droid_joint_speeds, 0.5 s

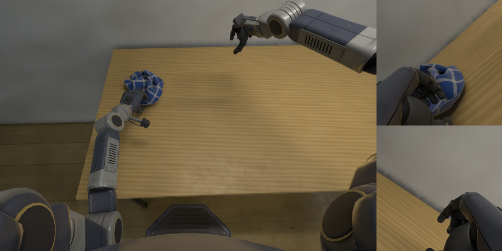R joints 38 92 -100 71 76 -33 38, 690 -167 1042, 17 20 -96, 97 14 20, 29, tips 15 16 124, 15 78 125, 6 43 75, -10 41 66, -22 39 60. L joints 15 6 -8 82 33 -32 -37, 577 195 827, 41 -9 -91, -89 19 -42, 30, tips 15 -25 125, 21 -69 125, 4 -70 125, -12 -70 122, -28 -72 109. Torso joints 634. Base. Head 0 60. Camera 101 -1 1478, 49 0 -87, 0 -100 0

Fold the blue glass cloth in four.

[0.00, 0.00, 0.00, 0.00, 0.00, 0.00, 0.00, 0.70, 0.000, 0.000, 0.000, 0.000, 0.000, 0.000, 0.000, 0.000, 0.000, 0.000, 0.000, 0.000, 0.000, 0.000, 0.000, 0.00, 0.01, 0.00, -0.01, 0.00, 0.01, 0.00, 0.80, 0.000, -0.012, 0.000, -0.001, 0.008, 0.000, 0.000, 0.010, 0.000, 0.000, 0.010, 0.000, 0.000, 0.010, 0.000, 0.000, 0.000, 0.000, 0.000, 0.00, 0.00]
